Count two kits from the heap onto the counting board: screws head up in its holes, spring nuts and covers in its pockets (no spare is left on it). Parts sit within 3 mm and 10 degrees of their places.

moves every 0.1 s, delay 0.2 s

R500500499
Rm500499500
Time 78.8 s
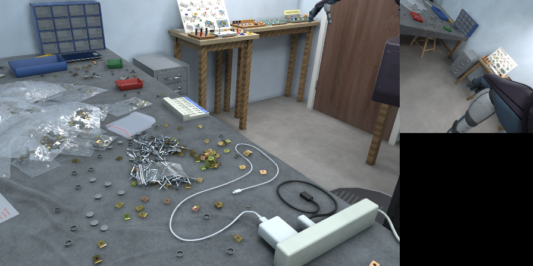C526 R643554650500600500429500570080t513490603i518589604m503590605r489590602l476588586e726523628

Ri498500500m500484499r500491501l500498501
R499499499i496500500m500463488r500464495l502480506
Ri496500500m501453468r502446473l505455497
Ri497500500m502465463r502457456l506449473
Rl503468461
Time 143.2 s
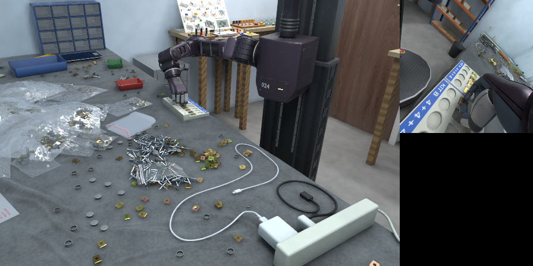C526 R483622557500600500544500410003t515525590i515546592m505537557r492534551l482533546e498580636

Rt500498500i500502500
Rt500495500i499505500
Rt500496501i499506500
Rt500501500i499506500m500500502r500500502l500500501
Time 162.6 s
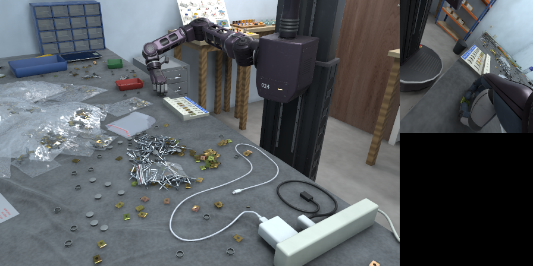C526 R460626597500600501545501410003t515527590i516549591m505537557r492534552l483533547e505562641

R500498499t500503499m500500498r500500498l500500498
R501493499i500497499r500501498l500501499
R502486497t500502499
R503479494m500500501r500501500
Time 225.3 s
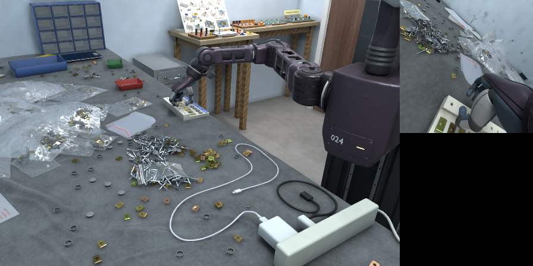C526 R481613526500600500406500467013t514521591i514557592m506537562r492534555l482533550e568568550

R477500441500498500500
R478499441
R478499441500498500500
R479500441
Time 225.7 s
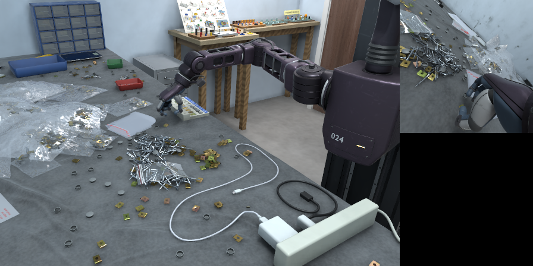C526 R473613507500600500406500465013t514521591i514557592m506537562r492534555l482533550e553567547

R479500441500498501500
R479500442
R479500441500498500500
R479499440
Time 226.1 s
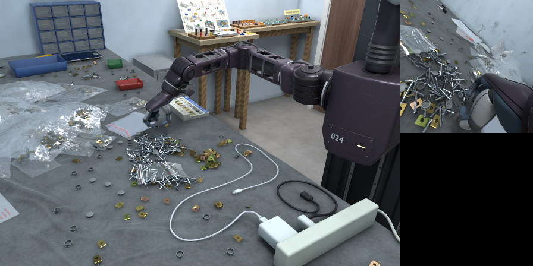C526 R463613482500600500407500463013t514521591i514557592m506537562r492534555l482533550e536569538

R480500441500498500500
R480499441
R481499441499498501500
R480499440
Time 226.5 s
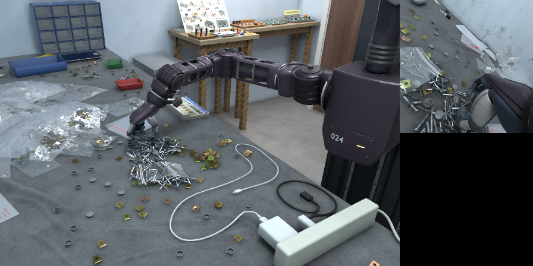C526 R454613461501600501408501461013t514521591i514557592m506537562r492534555l482533550e520573524

R481500441500498501500e470504450
R481500441
R482498440500498501500
R483499441
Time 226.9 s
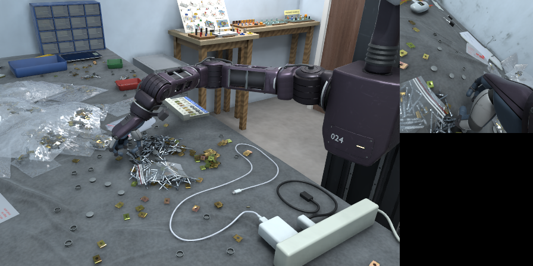C526 R447613441500600500409500459013t514521591i514557592m506537562r492534555l482533550e508575505

R483499441500498500500
R483500442
R484500444500498501500
R486501451
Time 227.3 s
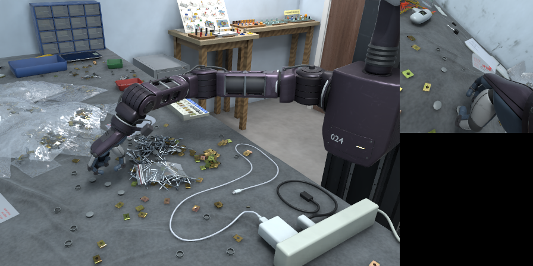C526 R440613419501600500410501457013t514521591i514557592m506537562r492534555l482533550e502576482

R489501461499498501500
R492503472
R495505482500498501500
R497506490
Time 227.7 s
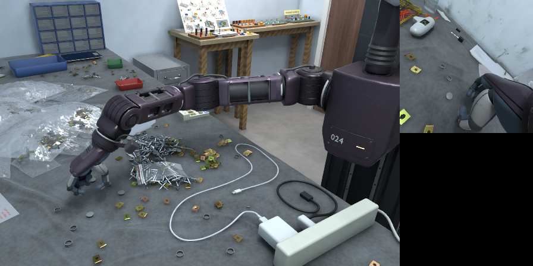C526 R435614402501600500411501455013t514521591i514557592m506537562r492534555l482533550e502576462

R499504495
hold
R501499500
hold
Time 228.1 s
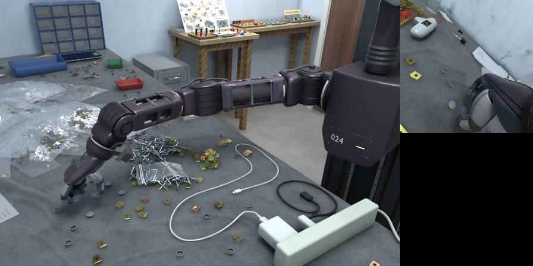C526 R434616400500600500411500454013t514521591i514557592m506537562r492534555l482533550e503576458

hold
hold
R502498501
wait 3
R503508498t500499500i500501500
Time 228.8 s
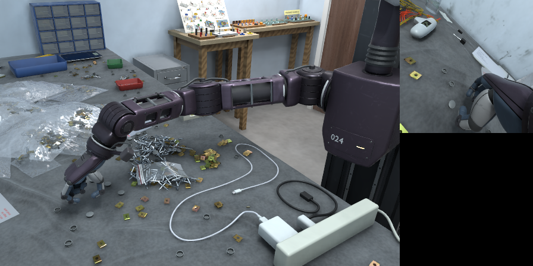C526 R434616400500600500411500454013t514521591i514557592m506537562r492534555l482533550e503576458

R504516496
R504521495i500501500
R503520496499501500500
R503516497
R503512498
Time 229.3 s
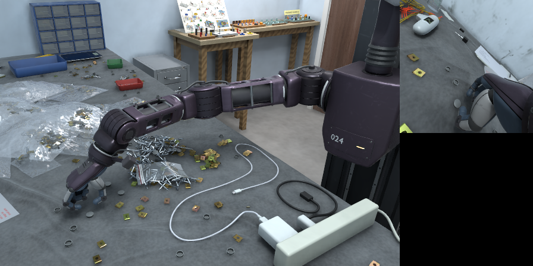C526 R435622399500600500411500454014t514520591i514558592m506537562r492534555l482533550e503580458

hold
R502502499
Rt500500499
hold
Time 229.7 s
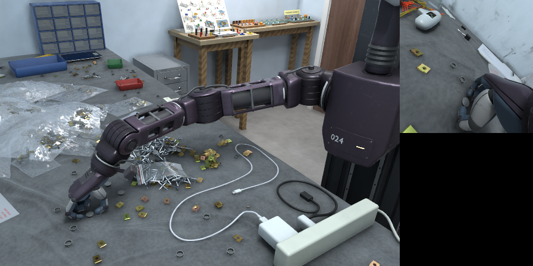C526 R435626398500600499411500455014t514520591i514558591m506537562r492534555l482533550e503581457

R501500500i500501500
Rt500505500i500495500
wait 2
Ri500496500
Rt500501500i500496501
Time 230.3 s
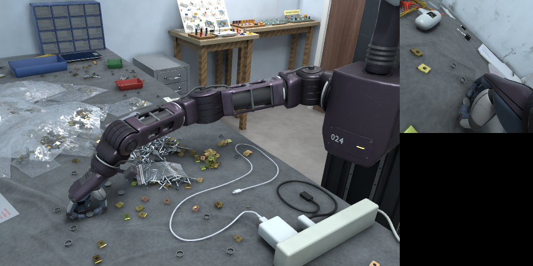C526 R435626398500600499411500455008t514525590i515554591m506537562r492534555l482533550e503581457

Rt500499500i500496500
Ri500499500
Rt500502498i500498498m500500499r500500498l500500498
Rt500504498m500500497l501500498
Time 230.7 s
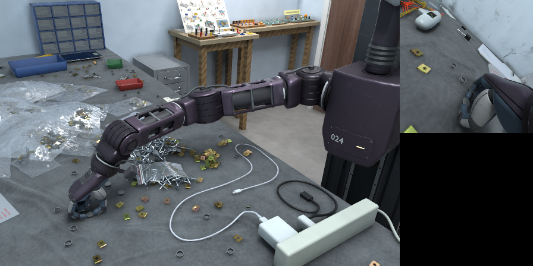C526 R435626398500600499411500455007t514524591i515551591m506537562r492534555l482533550e503581457

R501500500t501505498i501497499r500500497
Rt501504499m500500497l501500498
Rm500500497r500500498
Rr500500498l500500498
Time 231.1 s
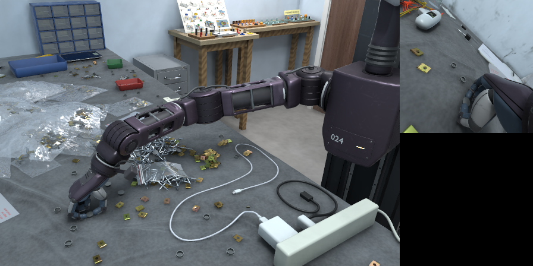C526 R435626398500600499411500455005t515526589i515551591m506537559r492534553l483533548e503581457

R501499500t500503499m500500497r500500498l500500498
R502495500t500502500
R502490501r500501499l500501499
R502481504m500500501
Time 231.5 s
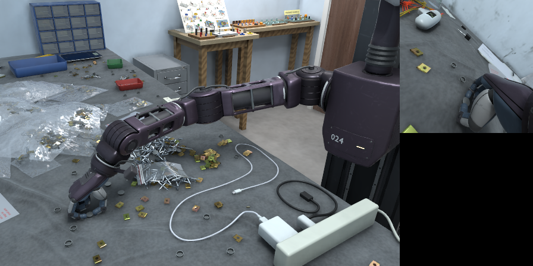C526 R435626398500600499411500455005t515526590i516551591m506537555r492533550l482533545e503581457

R503475509t500502499i500498499l500501500
R508473522
R512475536500501500500m500500501r500500501l500500501
R516483549i500498500
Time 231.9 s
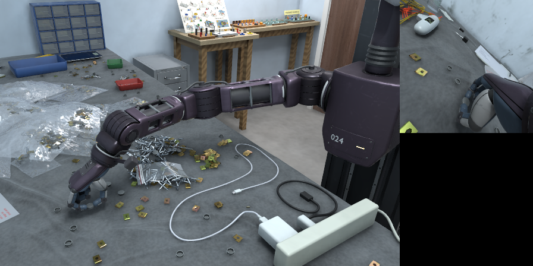C526 R437618401500600499411500455006t515525590i515551591m506537556r492534550l482534545e502578463

R519492555500502500500m500500501
R520499557e506499564
R520500559501502499500e511495563
R519499558i500498499
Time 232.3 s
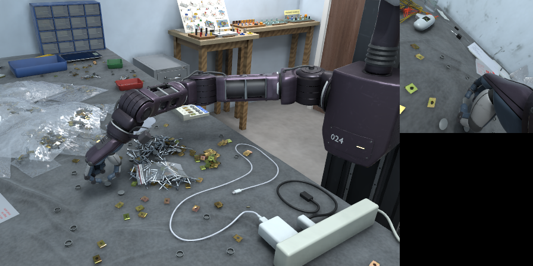C526 R443614421499600499410499456006t515525590i515551592m506537557r492534551l482534546e502578487

R519500559500502499500m500500501l500500501
R519499558
R520500559500501500500
R520499558501501500500
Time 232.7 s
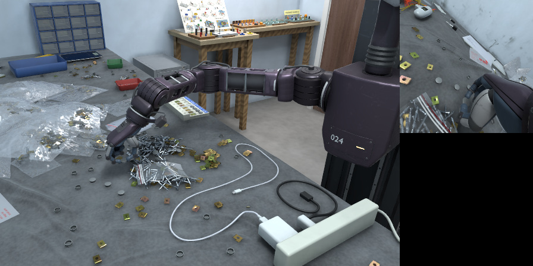C526 R451614445500600500409499459006t515525590i515551592m506537558r492534551l482534547e510576509

R519500558
R519499558500502499500
R518500557
R519499557500502499500
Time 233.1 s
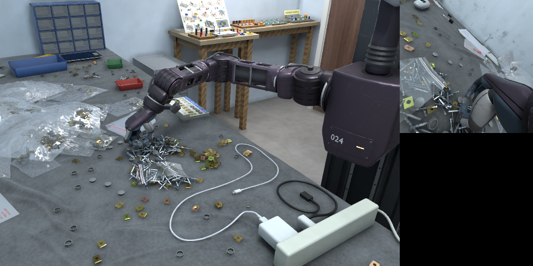C526 R459614467500600500408499460006t515525590i515551592m506537558r492534551l482534547e522573527

R519500557
R519500557500501500500
R518500557500502500500
R518499558e542491522
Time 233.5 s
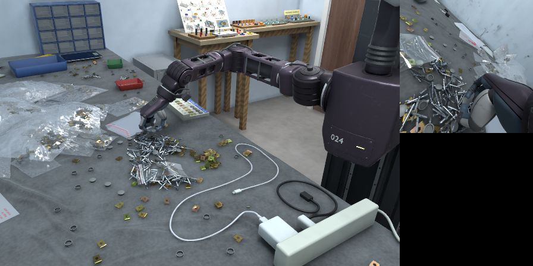C526 R465614486500600500408500461006t515525590i515551592m506537558r492534551l482534547e538568539

R518499557e539496518
R518499557500501500500
R519500557501502500500t500501500r500500501
R519500557
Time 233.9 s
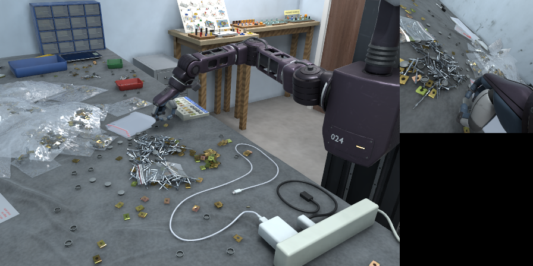C526 R473614511499600500407499464006t515525590i515551592m506537558r492534551l482534547e554565547

R518500556501502499500
R517500557
R518500557
R518499556500501500500e521514504
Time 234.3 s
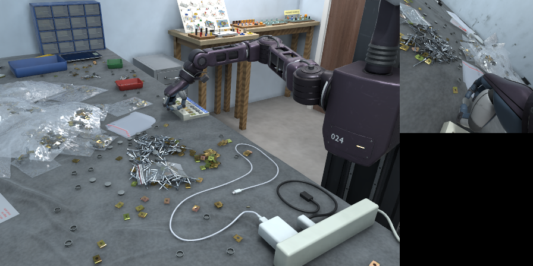C526 R480614531500600500406500466006t515525591i515551592m506537558r492534552l482534547e567565550

R518500556500502500500
R516502551
R514505543501501500500
R510509531501501500500
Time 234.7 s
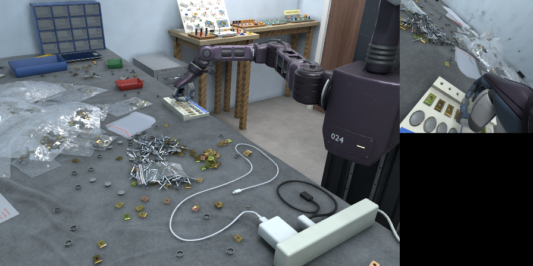C526 R487614552500600500405499467006t515525591i515551592m506537558r492534552l482534547e574570551

R507512521501502500500
R504512511
R502510504
R500506500500501500500
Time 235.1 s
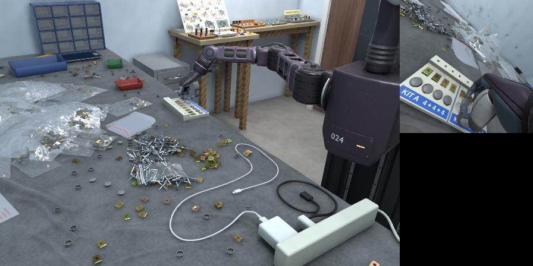C526 R490618561499600500405499469006t515525591i515551592m506537558r492534552l482534547e575573551

hold
R500500499
hold
hold
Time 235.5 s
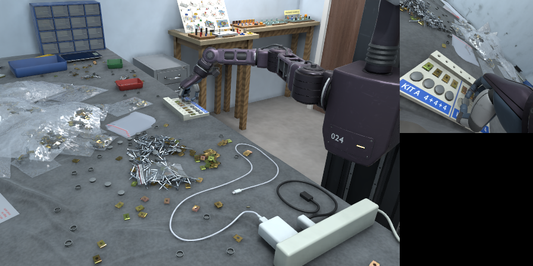C526 R490620562499600500405499470006t515525591i515551592m506537558r492534552l482534547e575574551

hold
hold
R499500498
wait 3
R500502498501500499500
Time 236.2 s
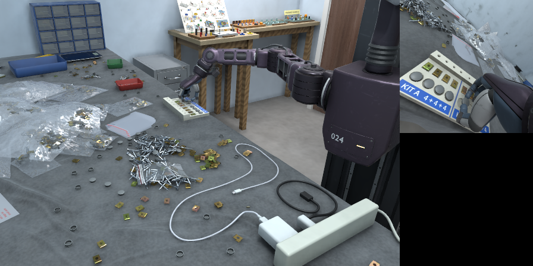C526 R490620562499600500405499470006t515525591i515551592m506537558r492534552l482534547e575574551

R500505497
R500507497
R500506498
hold
hold
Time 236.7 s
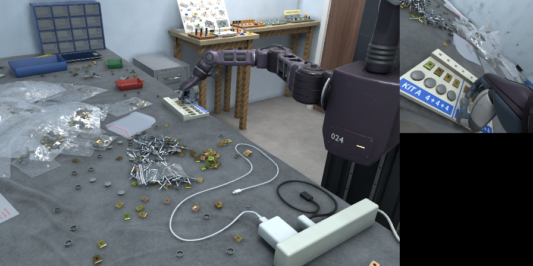C526 R490622561500600501405501470006t515525591i515551592m506537558r492534552l482534547e575574551

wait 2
Rt500501500i500499500
Rt500499500i500501500
Rt500496500i500503500
Rt500495500i500505500
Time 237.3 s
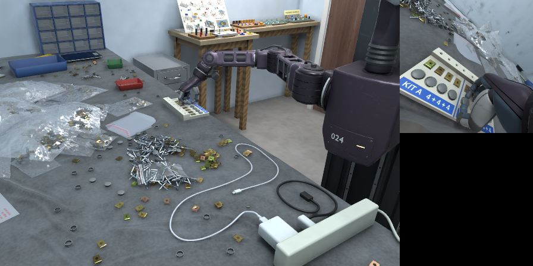C526 R490623561500600501405501470007t515525591i515551592m506537558r492534552l482534547e575575551

Ri499505500
Rt499499500m500500501
Rt500501500
hold
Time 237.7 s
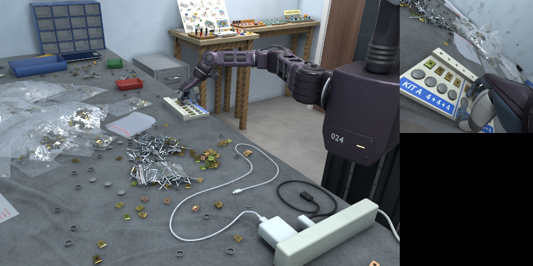C526 R490622561500600501405501470013t514521591i514557592m506537559r492534552l482534547e575575551

R500498499i500501500
R500497499
R500493498r500500501l500500501
R499488495500500501500m500500502r500500502l500499502
R495481488m500500503r500499502
R490477478r500500502l501499502
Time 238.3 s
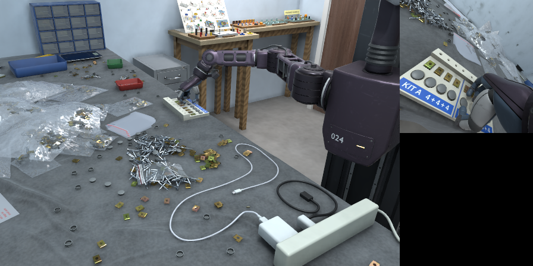C526 R490620561500600501405500470013t515521591i514558592m506537559r492534553l482533548e575574551

R483481463r500500502
R477488452
R474495444
R473498443
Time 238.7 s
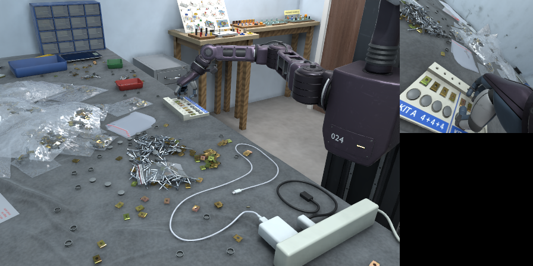C526 R484614549500600501405500470013t515521591i514558592m506537562r492534555l482532550e572569551

R474500442
R474500443
R474500443
R473499443
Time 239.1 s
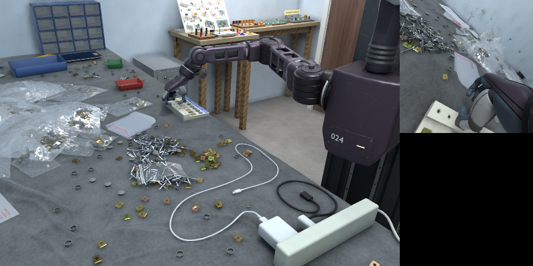C526 R474613528500600501405500470013t515521591i514558592m506537562r492534555l483532550e561564548

R474499443
R474500442
R474500443500501500500
R474500443
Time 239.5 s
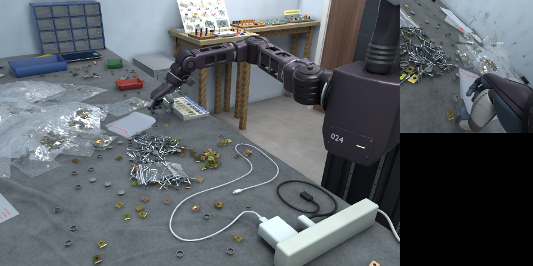C526 R463613507500600501405500470013t515521591i514558592m506537562r492534555l483532550e546564543

R473499443
R474499443
R474500443
R474500443
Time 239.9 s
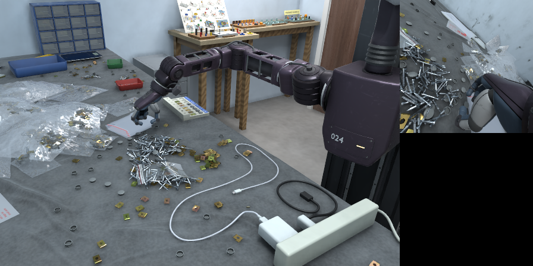C526 R454613489500600500404500471013t515521591i514558592m506537562r492534555l483532550e529569533

R474500444
R475499444e466511454
R475499443
R474498443
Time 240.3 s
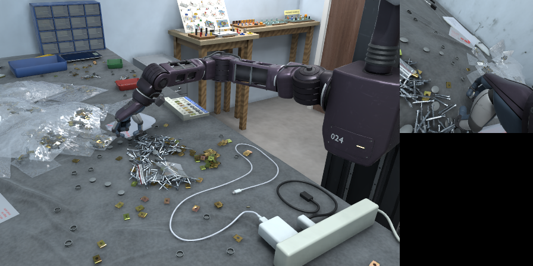C526 R442613465501600500404501470013t515521591i514558592m506537562r492534555l483532550e515576517

R476500446
R478500451
R482501459
R486502468
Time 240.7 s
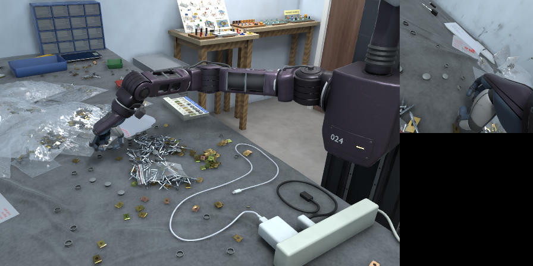C526 R432613445501600500404501470013t515521591i514558592m506537562r492534555l483532550e505577496

R490506478
R494507486
R497505493
hold
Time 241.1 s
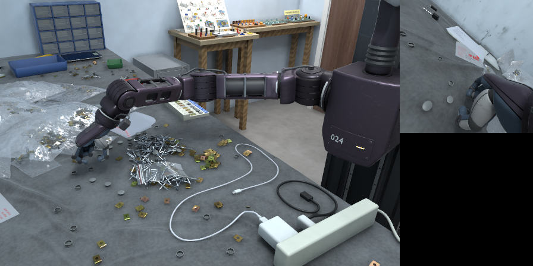C526 R427615435500600500404501470013t515521591i514558592m506537562r492534555l483532550e502578484

hold
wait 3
R502499501
hold
hold
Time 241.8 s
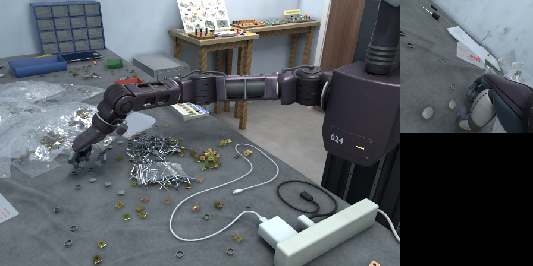C526 R427616434500600500404500470013t515521591i514558592m506537562r492534555l483532550e502578483

hold
R502507498t500499500i500501500
R503515496499500500500
R503521495
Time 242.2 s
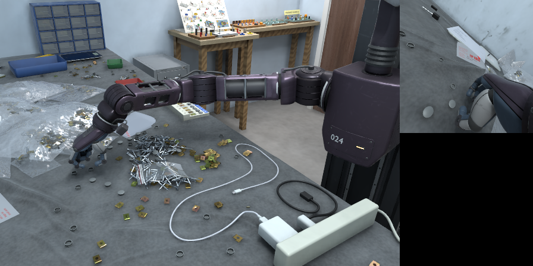C526 R427616434500600500404500471014t515521591i514558592m506537562r492534555l483532550e502579484

R503519495
R503516496
R503511497
R502506498
